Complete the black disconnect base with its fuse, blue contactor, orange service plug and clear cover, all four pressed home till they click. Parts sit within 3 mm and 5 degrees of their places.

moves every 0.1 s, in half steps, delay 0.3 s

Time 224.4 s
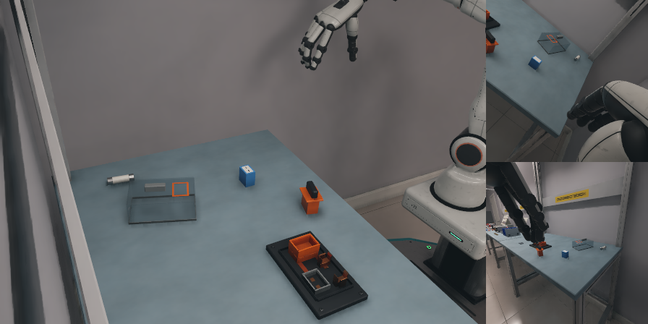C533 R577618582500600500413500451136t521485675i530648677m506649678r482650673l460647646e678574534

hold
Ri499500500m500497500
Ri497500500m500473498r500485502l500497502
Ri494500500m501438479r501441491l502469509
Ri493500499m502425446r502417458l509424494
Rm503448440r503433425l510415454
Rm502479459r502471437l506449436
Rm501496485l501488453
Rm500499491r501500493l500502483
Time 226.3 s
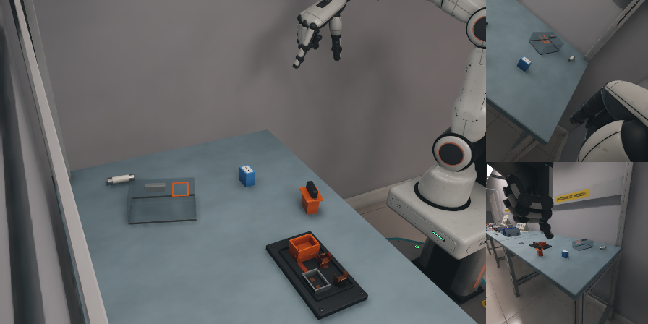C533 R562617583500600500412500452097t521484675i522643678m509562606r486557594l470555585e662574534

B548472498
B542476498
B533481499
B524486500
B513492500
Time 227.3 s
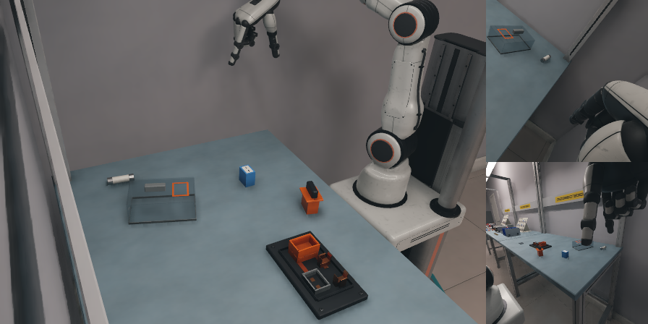C533 R515618586500600500412500452097t521484675i522643678m509562606r486557594l470556585e616574536

R482506479500510500500t500505501i500496500
R462512460497522499500t500511501i500491500
R450518448497528499500t500514501i500492499
R444520442498532501500t500513500i500494498
R442520438496532502500t500512500i500493499
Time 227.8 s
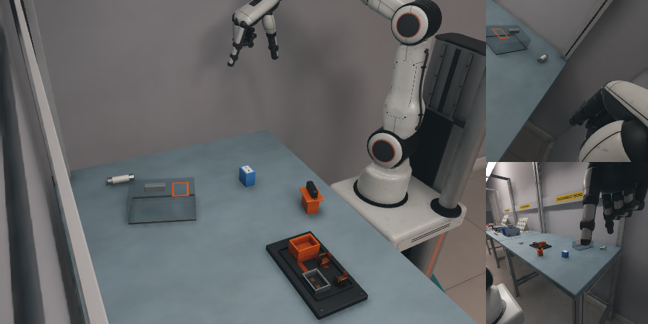C533 R513619583501600499410500457090t521488676i522638679m509562606r486557594l470556585e616574536

R445518439497532503500t500513500i500489500
R445518441497532503500t500513500i500487500
R446518443497530503500t500511500i500487500
R447520445497530503500t500510500i500487500
R449518444497530503500t500510500i500488500
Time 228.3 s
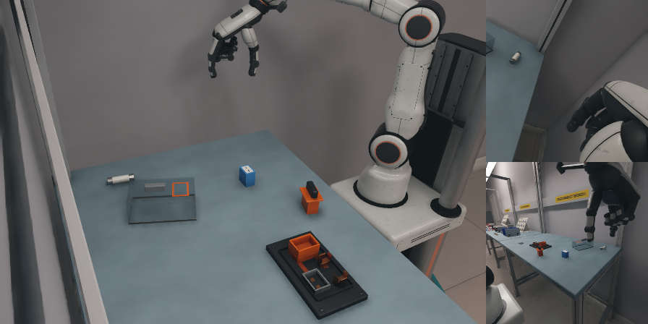C533 R498625567502600495401501486061t522510677i522623678m509562606r486557594l470556585e619574533

R452516447498528505500t500509500i500490500
R450516446498528505500t500509500i500496500
R450518446497528503500t500499500
R450518446497528503500t500505499i500492499m500500497r499501498l500500498
R450518446497530503500t500502500i500498500m500501500r499500500l501500500
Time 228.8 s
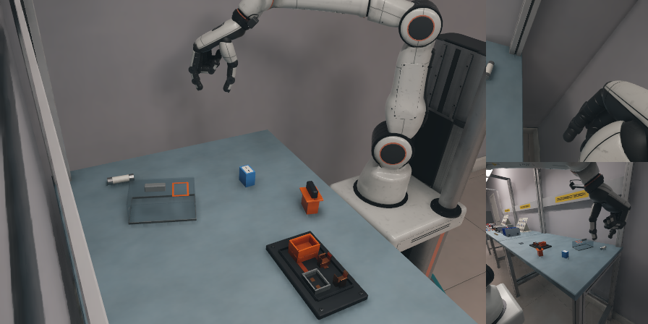C533 R483630553500600492401501514035t522526677i522604678m509562606r486557594l470556585e618574533

R449518444497530503500t500507499i500496499m500500499r500500499l501500499
R446520443497530503500t500500501i499503500m500500502r500500501l500500501
R443520440495532504500
R442522438495532504500
R441522436497534503500
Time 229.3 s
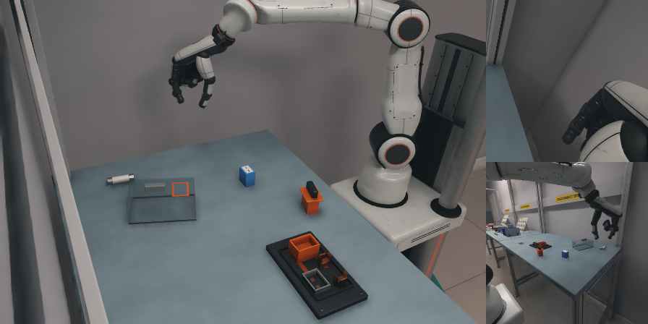C533 R469635538496599490409501541027t522532676i522600677m509562604r486557593l470556584e609574533

R440524435497536503500l501500500
R439524433497534503500
R439524433498534505500
R439524433498536505500
R444526437497534503500
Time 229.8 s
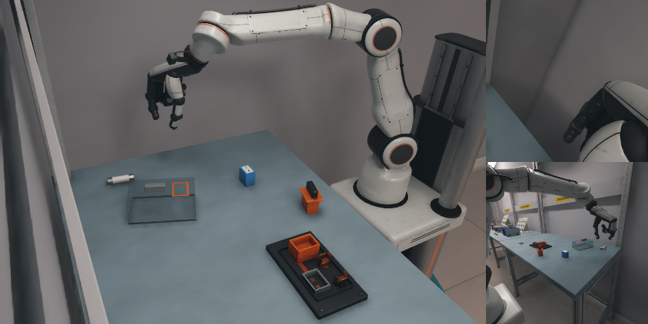C533 R452642520491599489427501569031t521530677i521603678m509562606r486557594l470556585e590579528

R445530439497532503500
R450538446497528503500
R455544452497524503500
R461550461497522503500
R474560472499514503500
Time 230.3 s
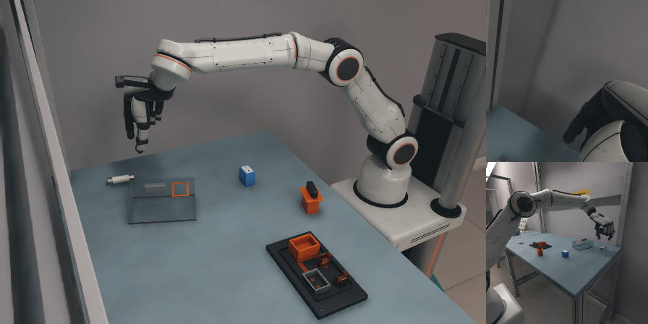C533 R435650503484598492454500589031t521530677i521603678m509562606r486557594l470556585e565594515

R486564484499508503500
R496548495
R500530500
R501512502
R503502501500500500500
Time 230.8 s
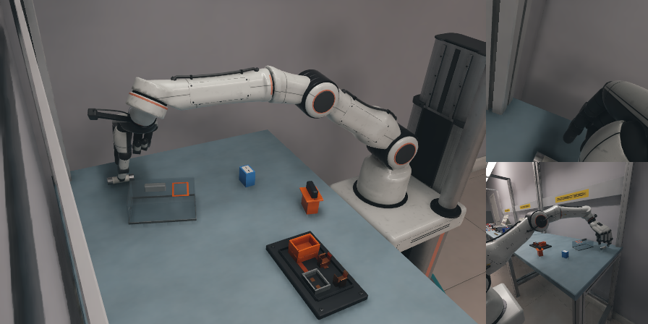C533 R427665495480598493468500595031t521530677i521603678m509562606r486557594l470556585e551612507

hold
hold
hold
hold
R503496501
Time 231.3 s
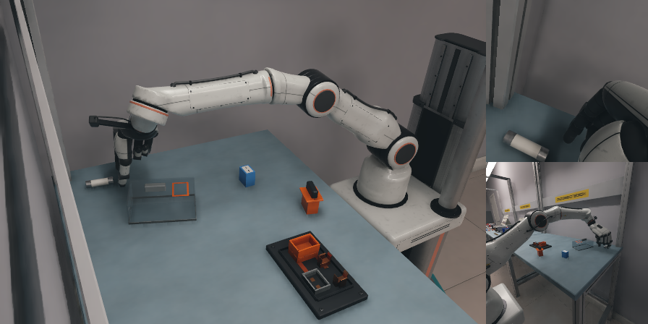C533 R427668495480598493468500595031t521530677i521603678m509562606r486557594l470556585e551612507

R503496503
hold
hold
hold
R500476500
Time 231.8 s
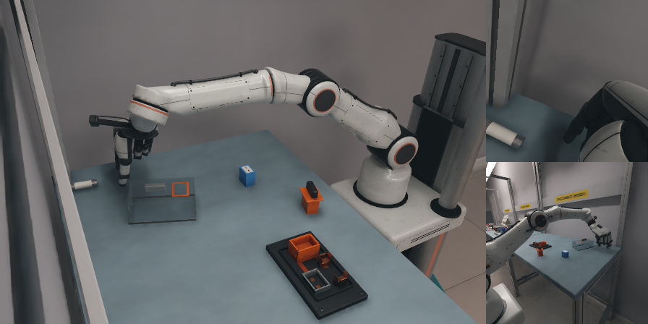C533 R427668495480598493468500595031t521530677i521603678m509562606r486557594l470556585e552612507

R497454499499500503500
R482450493496500511500
R461462487493500518500
R445482481491498524500
R436492478490498531500
R436508478488500532500
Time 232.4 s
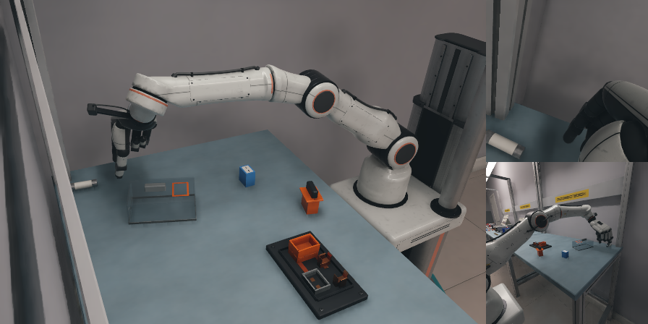C533 R425660494477597492468500595031t521530677i521603678m509562606r486557594l470556585e551613506

R443520480489500529500
R463536486494498520500
R484544494496498511500
R495538498
R500530500
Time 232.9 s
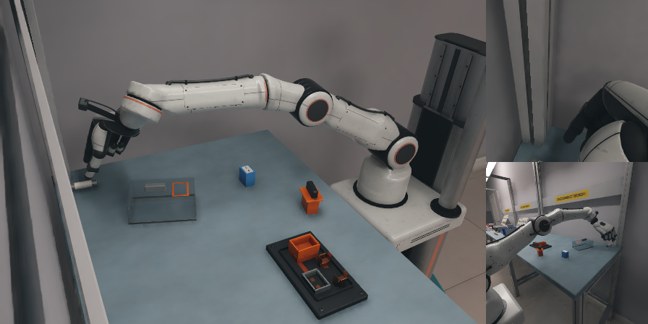C533 R407660488454588484467500594031t521530677i521603678m509562606r486557594l470556585e548618505

R503518501
hold
hold
hold
R503506501t500505499i500499500
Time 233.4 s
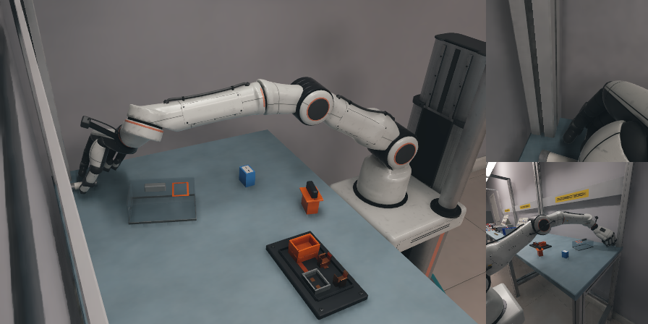C533 R404669487451585482467500594031t522530677i521603678m509562606r486557594l470556585e548617506

R503512501t500507499i500497500
R501510502501502502500t500506500
R503502501i500497500
Rt500503500i500497500
Rt500504500
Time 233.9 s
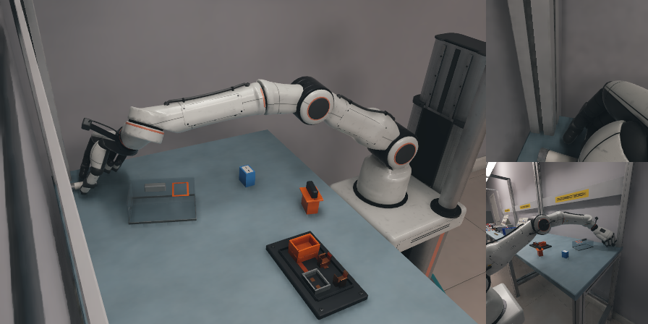C533 R404671487451585482466500594026t522534676i522602678m509562606r486557594l470556585e548617506

Rt499504500i499497501
Rt499504500i499497500
Rt500504500i500495500
Rt500504500i500494500
Rt500504500i500495500
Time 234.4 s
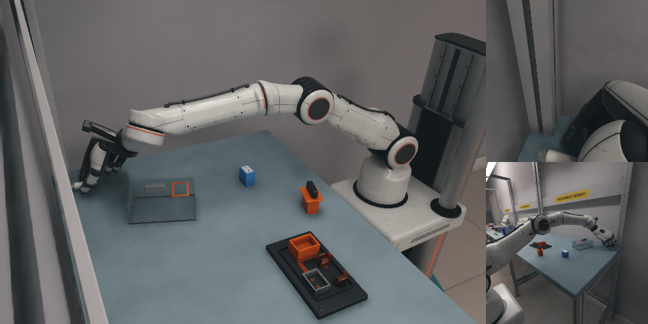C533 R405671487450585483467500595019t522540677i522599678m509562606r486557594l470556585e549617506

Rt499504500i500494500
Rt499504500i500494500
Rt499504500i500494500
Rt499505500i500494500
Rt500505500i501494500
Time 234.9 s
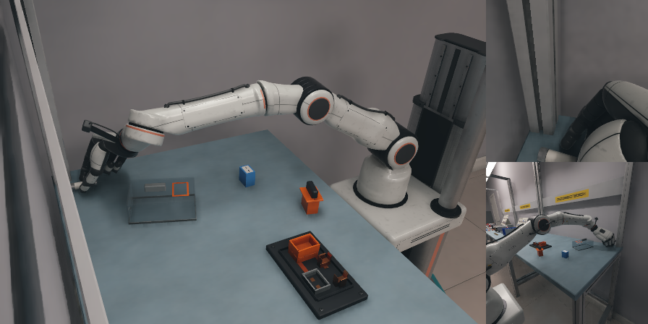C533 R405671487450585483467500595009t522546677i522592678m509562606r486557594l470556585e549617506

Rt500504499i501496499
Rt501510496i502490496m500500497r500500497l500500497
Rt501516494i502485494m500499495r500500496l501500496
Rt500510497i501491497m500500495r500500496l501501496
R501492502t500508498i501494498m500500495r500500496l501501496
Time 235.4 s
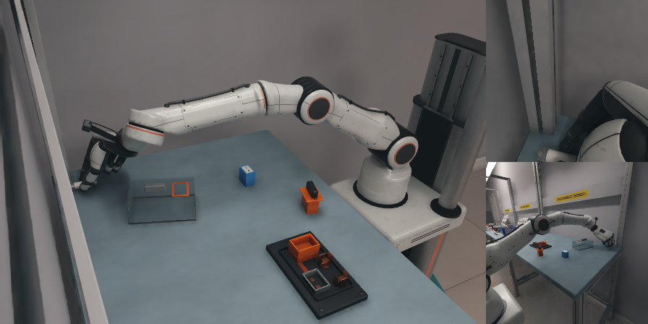C533 R405671487450585483467500595003t522549678i522585679m509562606r486557594l470556585e549617506

R501482502m500500495r500500496l501501496
R503470501m500500496r500501496
R502462499t501508498m500500496r500501496l500501497
R502460499m500500496r500501496l500501497
R503464501m500500496r500501496l500501497
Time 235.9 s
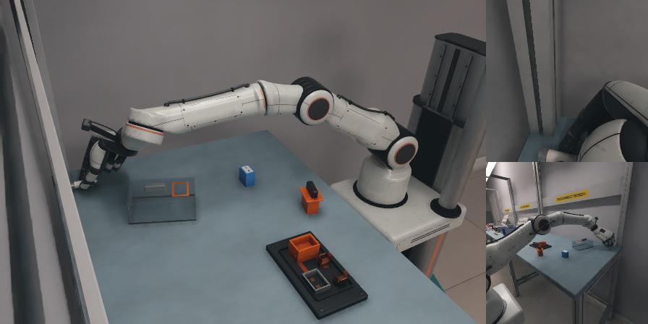C533 R404670487450585483467500595003t521549677i523585678m509562598r486557587l470557578e548617506

R503476501m500500496l500501497
Rm500501496r499502498
R501500502
hold
R503494501t502508498m500501499r500502499
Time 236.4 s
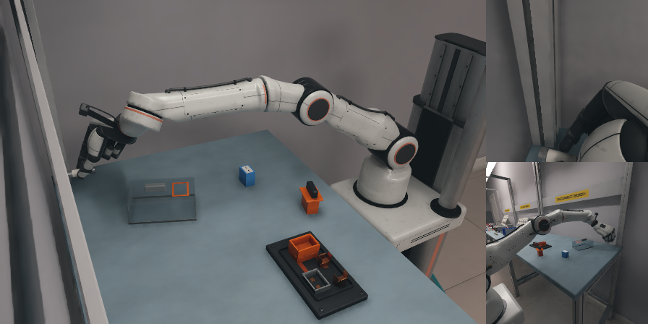C533 R405661487450585483467500594003t521549677i523585678m509562592r486558581l469558574e548617505

R510474498500498500500
R519452494500494500500
R539444485500488500500t501509498i500492498
R557452477500482500500t501508498i500493498
R571462468498478501500t501509497i501491497
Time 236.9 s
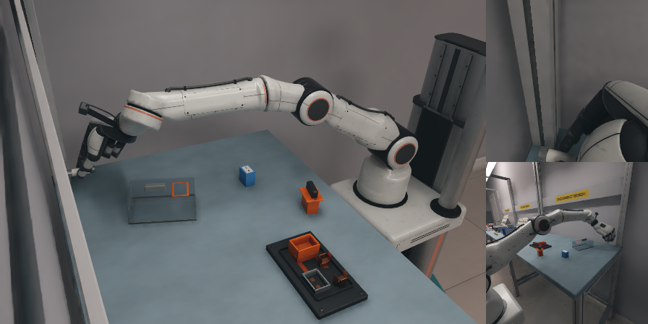C533 R405660487450585483467500594003t522549677i523585678m509564589r486561580l469559573e549617506

R583474465499474498500t501510497i501489497
R590484460499472498500t501513496i502487496
R593490459499472498500t501515496i502486496
R594496460499472498500t502516495i503484495
R593496459498470496500t502517494
